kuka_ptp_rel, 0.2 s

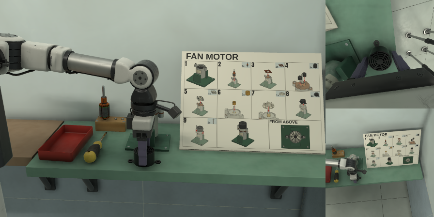R joints -10 89 98 109 94 83 -8, 577 -326 25, 0 1 -100, -100 2 0, 67. Torso joints 626. Camera -285 -422 472, 94 5 -34, 6 -100 0

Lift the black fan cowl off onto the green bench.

PTP_REL {A1 -0.02, A2 0.03, A3 -0.02, A4 0.12, A5 0.01, A6 0.00, A7 -0.10}
GRIP(75.2)
